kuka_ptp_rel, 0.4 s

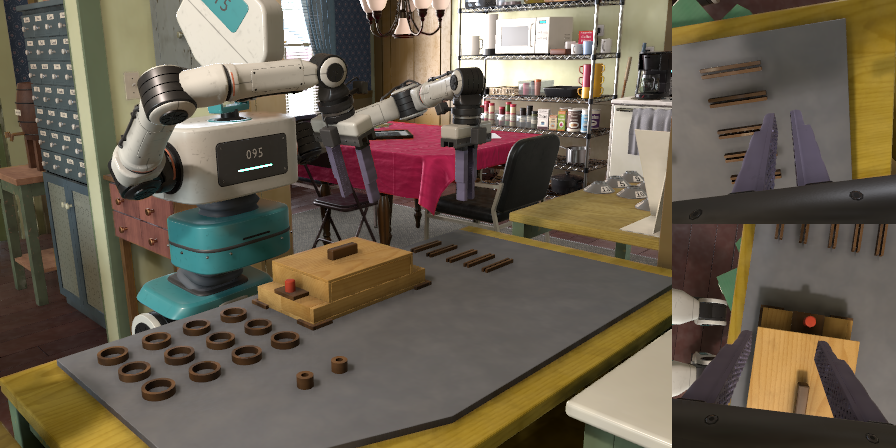R joints 125 16 -98 89 -52 76 -14, 419 45 193, 3 30 -96, 100 -8 0, 70. L joints 121 58 -105 89 106 -101 26, 471 360 138, 0 0 -100, 9 100 0, 16. Torso joints 283. Base. Camera 1308 -964 494, -66 70 -26, 73 68 -3

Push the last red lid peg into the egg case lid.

END
